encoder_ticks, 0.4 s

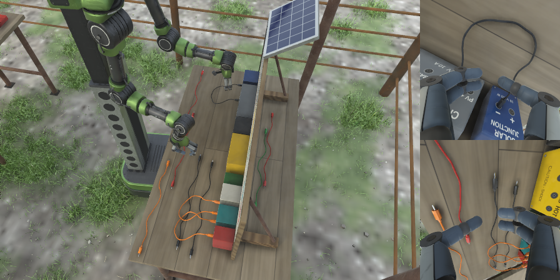R joints 24 -15 106 -10 -110 -22, 345 -346 943, 32 -6 -95, 95 -4 32, 24, tips 0 -21 130, 12 20 131, -12 20 130. L joints -14 10 79 -27 -100 -64, 513 143 939, 8 -18 -98, -23 95 -19, 24, tips 0 21 130, 12 -20 130, -12 -20 130. Torso joints 838. Base. Camera 526 -1125 2248, -5 56 -83, 100 9 0
2317,1877,3256,1932,799,1799,24,0,-21,130,12,20,131,-12,20,130,1891,2159,2948,1744,906,1324,24,0,21,130,12,-20,130,-12,-20,130,838,0,0,2048

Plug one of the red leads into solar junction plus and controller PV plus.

2395,1901,3215,1888,796,1724,24,0,-21,130,12,21,131,-12,21,131,1827,2080,3055,1866,804,1603,24,0,21,130,12,-21,130,-12,-20,130,838,0,0,2048
